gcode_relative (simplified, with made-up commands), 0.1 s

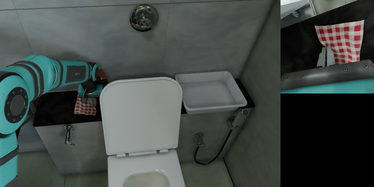R 693 -486 590, 5 -2 -100, 44 90 0, 2. Camera -58 -315 1464, 59 -34 -73, -48 -87 2

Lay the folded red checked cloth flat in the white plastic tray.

G91 G1 X1.3 Y2.7 Z9.4 A0.0 B0.0 C0.0 S0.0
